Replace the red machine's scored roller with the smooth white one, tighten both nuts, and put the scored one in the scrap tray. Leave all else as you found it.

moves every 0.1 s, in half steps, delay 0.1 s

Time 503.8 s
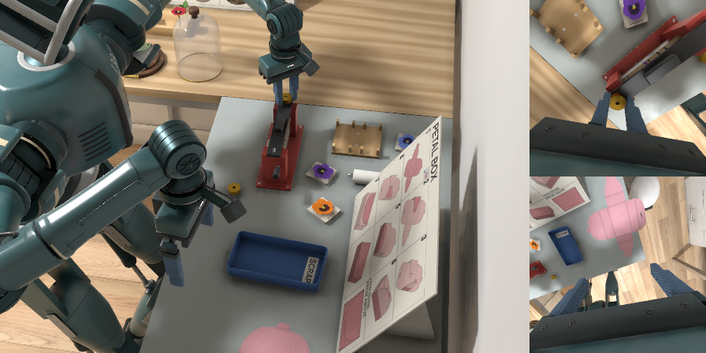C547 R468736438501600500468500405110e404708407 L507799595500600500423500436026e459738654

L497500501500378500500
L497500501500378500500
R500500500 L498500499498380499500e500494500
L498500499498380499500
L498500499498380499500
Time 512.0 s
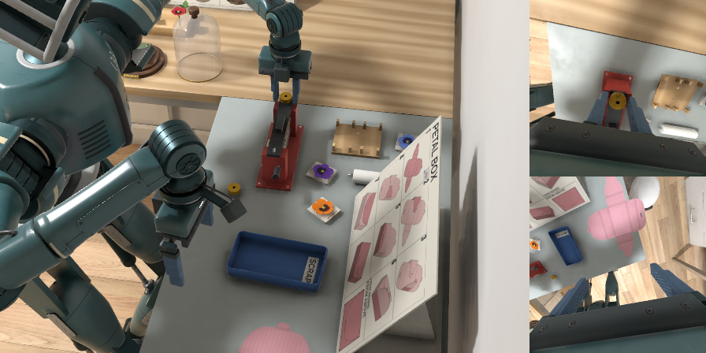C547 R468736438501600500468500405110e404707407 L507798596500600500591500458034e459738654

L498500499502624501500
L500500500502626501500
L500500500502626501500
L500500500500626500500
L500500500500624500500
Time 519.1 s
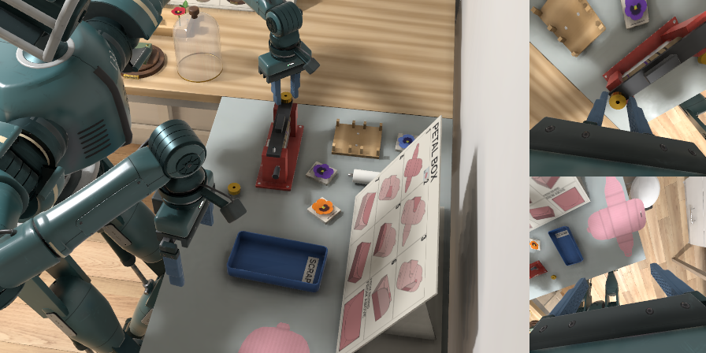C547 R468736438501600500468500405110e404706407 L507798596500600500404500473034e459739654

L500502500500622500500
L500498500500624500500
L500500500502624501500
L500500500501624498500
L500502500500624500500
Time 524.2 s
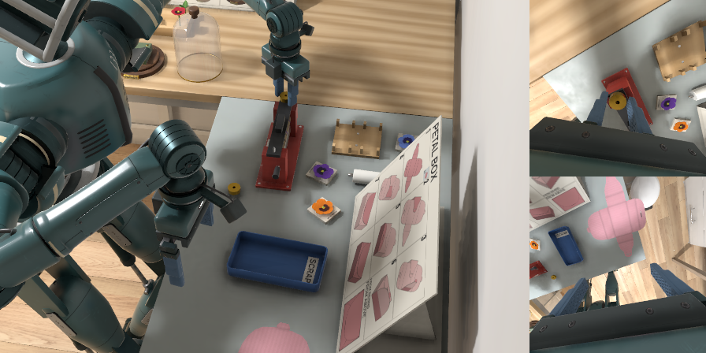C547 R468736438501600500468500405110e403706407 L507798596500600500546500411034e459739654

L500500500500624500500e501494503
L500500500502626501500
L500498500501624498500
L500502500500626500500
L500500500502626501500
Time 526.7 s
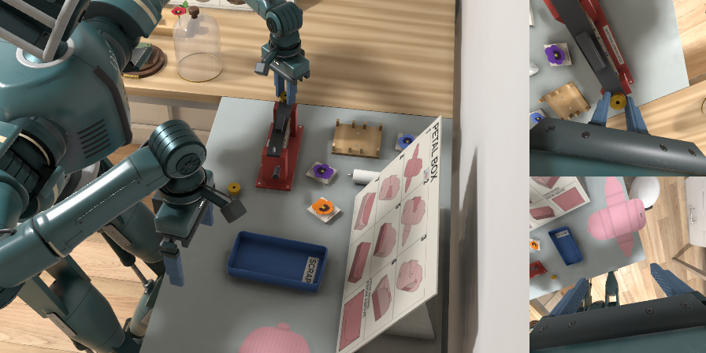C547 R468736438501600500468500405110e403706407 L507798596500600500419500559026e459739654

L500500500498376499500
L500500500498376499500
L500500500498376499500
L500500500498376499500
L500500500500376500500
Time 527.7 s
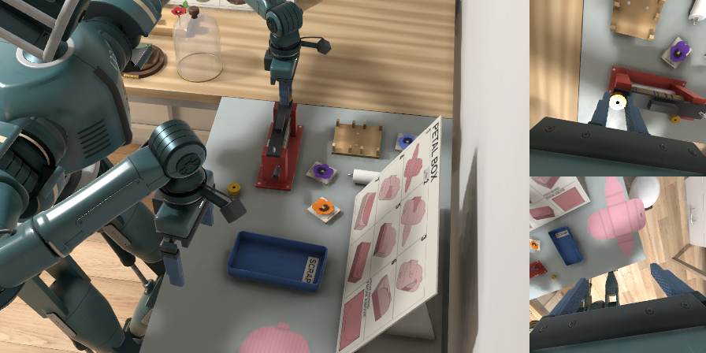C547 R468736438501600500468500405110e403706407 L507798596500600500503500400026e459739654

L500500500498376499500
L498500499498376499500
L498500499498376499500
L501500498498376499500
L501500498498376499500
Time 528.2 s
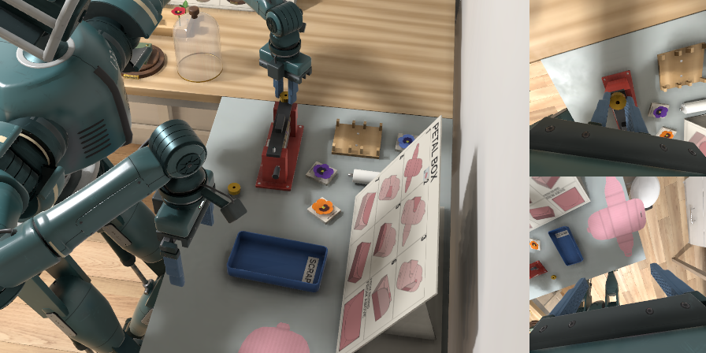C547 R468736438501600500468500405110e404706407 L507798596500600500591500458026e459739654

L500500500498376499500
L500500500498384499500
L500496500500424500500
L500492500500470500500
hold
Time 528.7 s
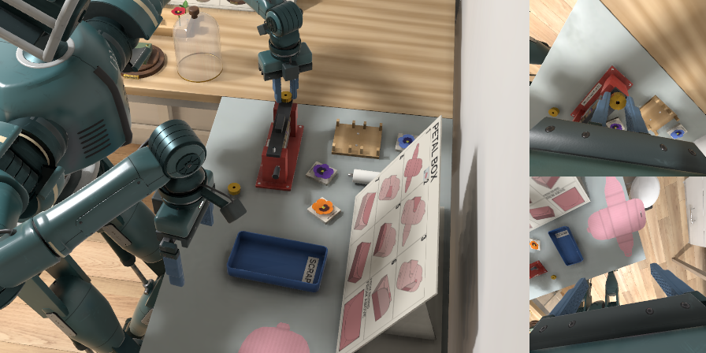C547 R468736438501600500468500405110e403706407 L507797596500600500594500534026e459739654

hold
hold
L500496500
L500490500
L500484500
L500480500500502500500
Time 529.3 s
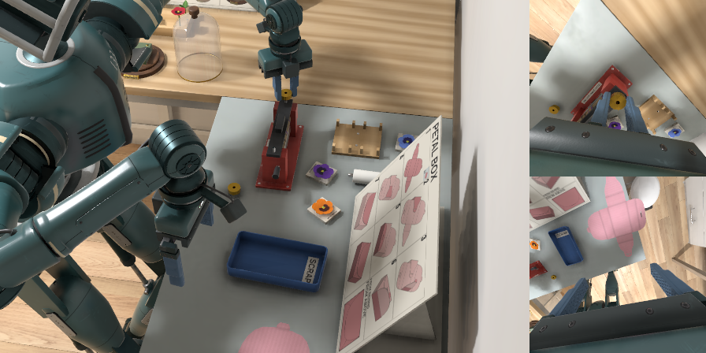C547 R468736438501600500468500405110e403706407 L507795596500600500594500534026e459739654

L495476502500518500500
L487474506500542500500
L479484511500574500500
L471500514502598501500
L466512515502612501500
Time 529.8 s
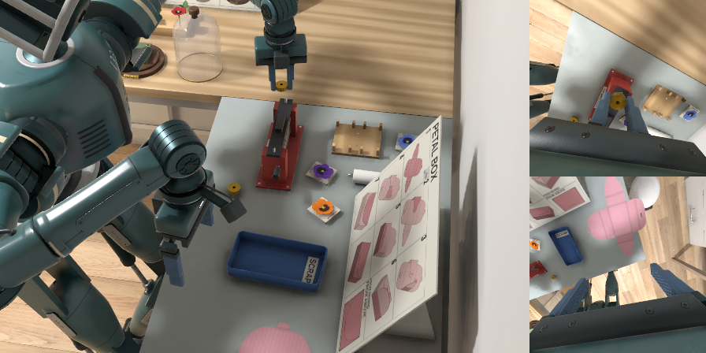C547 R468736438501600500468500405110e403706407 L502791598500600500599500486026e455737656

L466520515499614502500
L466528517499616502500
L464536516500616500500
L464546516500618500500
L466554515502614501500
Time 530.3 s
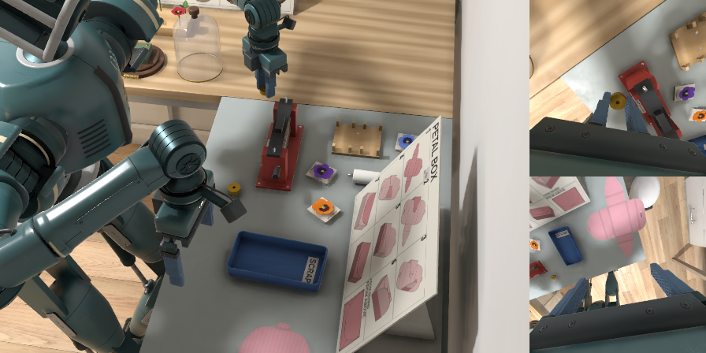C547 R468736438501600500468500405110e403706407 L494799602500600500540500408026e446733659

L469570514500610500500
L472582513500596500500
L479580509500566500500
L490566505500534500500
L496546500
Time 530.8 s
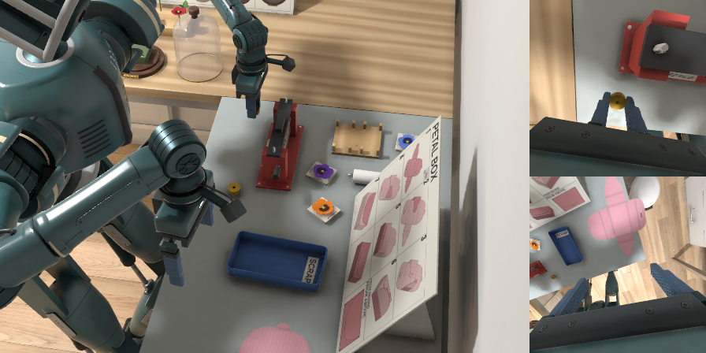C547 R468736438501600500468500405110e403706407 L488818604500600500471500404026e446733659

L498530499
L500518500
L500512500500500500500
L500506500
L500502500500500500514
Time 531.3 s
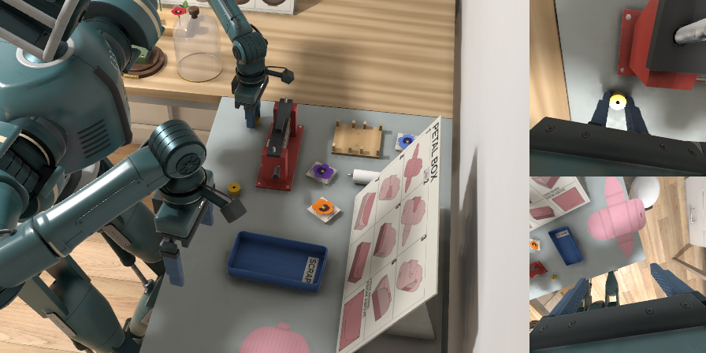C547 R468736438501600500468500405110e403706407 L488823604500600500470500405026e448735658

hold
hold
hold
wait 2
L500494500
L500488500
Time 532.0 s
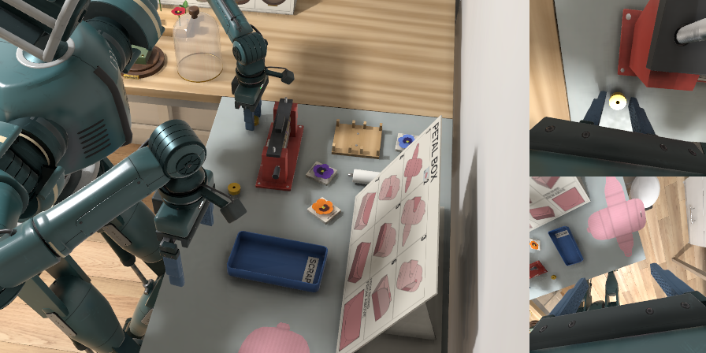C547 R468736438501600500468500405110e403706407 L488823604500600500470500405040e448735659

L500480500
L500474500500502500491
L503458497500504500500
L505442491501510498500
L512426479501530498500
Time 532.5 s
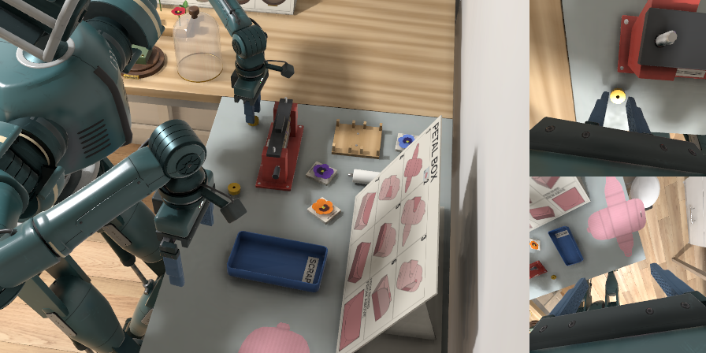C547 R468736438501600500468500405110e403706407 L488815604500600500468500405031e445732659

L521416463500554500500
L528424449500574500500
L533434438502586501500
L535450432502592501500e580540467
L536462430502596501500e580534460
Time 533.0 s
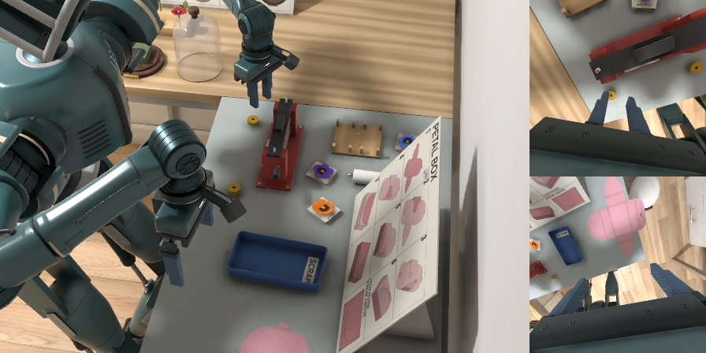C547 R468736438501600500468500405110e403706407 L494796592500600500421500438031e457738655

L536476430500598500500e579524451
L534490434500594500500e572524448
L527506448501572498500
L518522464501550498500
L508528484500524500500
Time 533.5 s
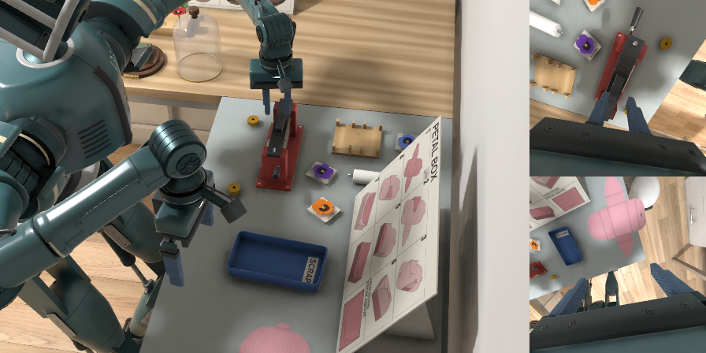C547 R468736438501600500468500405110e404706407 L502793577500600500400500510031e472744644

L502526494
L500522500
L500516500
hold
hold
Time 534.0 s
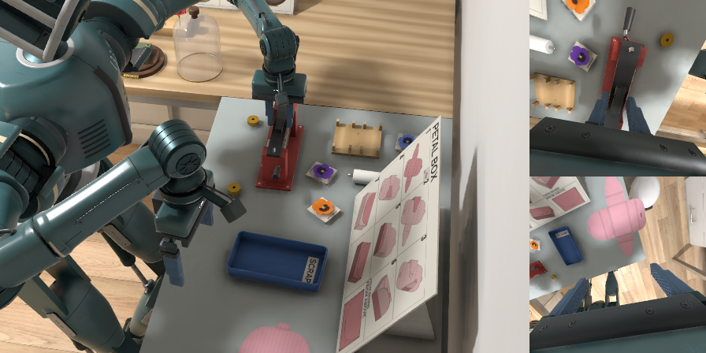C547 R468736438501600500468500405110e403706407 L503799575500600500401500516031e473746644

hold
L499500502
L499500504501502498476
hold
L499500502500500500500
hold
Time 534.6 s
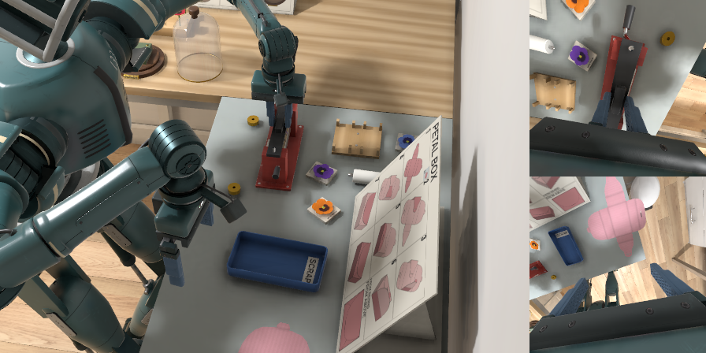C547 R468736438501600500468500405110e403706407 L503799576501600500402501517017e472746644

L500500500
hold
L500498500
L500490500
L500480500
L500468500
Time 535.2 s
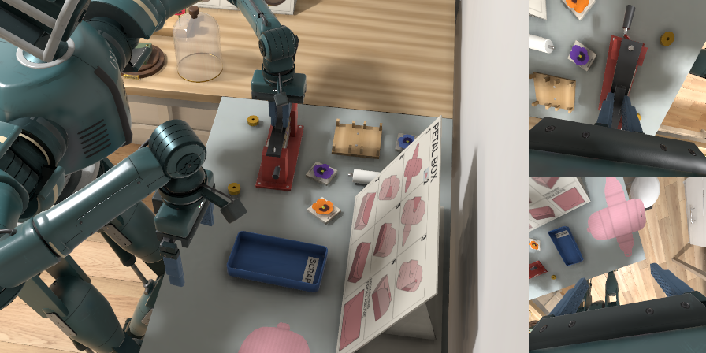C547 R468736438501600500468500405110e403706407 L503797576500600500401500517015e472745644

L501460503500496500500
L505464521500476500500
L509472544500452500500
L516480570500422500500
L519488585500404500500
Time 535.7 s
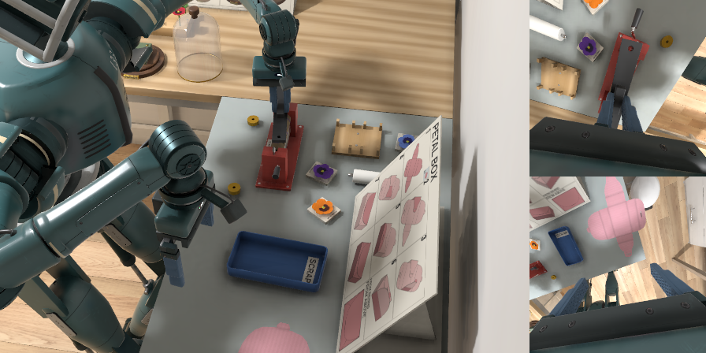C547 R468736438501600500468500405110e403706407 L504789582500600500400500494015e467741649

L521502596500392500500
L521516596500392500500
L521540594498394499500
L518562586498400499500
L513588572500418500500
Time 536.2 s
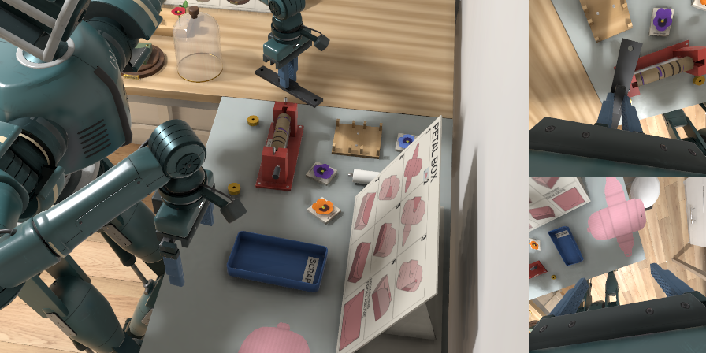C547 R468736438501600500468500405110e403706407 L509794606500600500447500415015e453736657

L509604553500440500500
L505600530500466500500
L503580514500486500500
L501556503
L500536500
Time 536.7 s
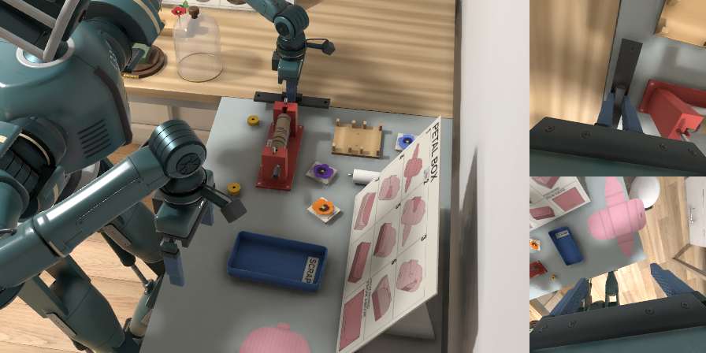C547 R468736438501600500468500405110e403706407 L511817616500600500483500401015e453738656

L500520500
L500512500
L499506497
L498504499500500500516
hold
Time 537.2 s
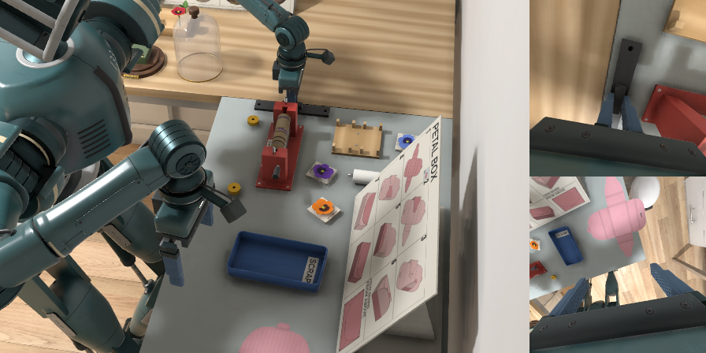C547 R468736438501600500468500405110e403706407 L511821616499600500483500402017e454739656

L500502500
hold
hold
hold
L500494500
L500488500
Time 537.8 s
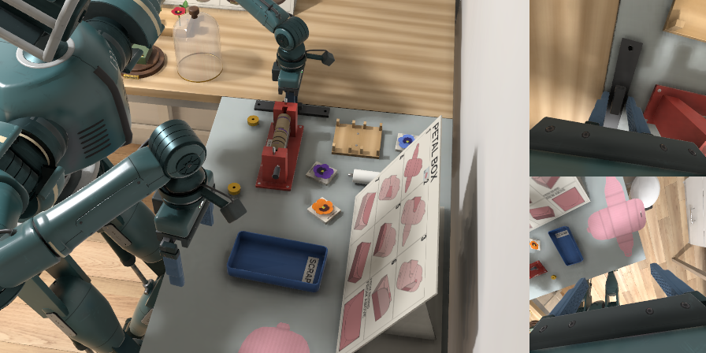C547 R468736438501600500468500405110e403706407 L511821616500600500483500401031e454739656

L500482500
L500476500500500500517
L501462498
L501444496501502498500
L499420487501514498500
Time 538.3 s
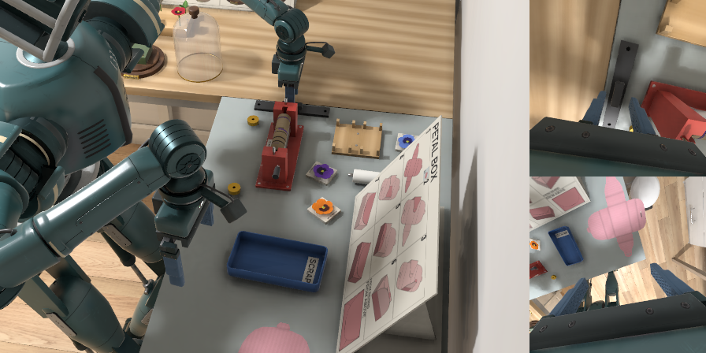C547 R468736438501600500468500405110e404706407 L511813615500600500482500402048e452737657

L493404474500532500500
L491404456500552500500
L487416439500570500500
L485438423502584501500
L483460418502592501500
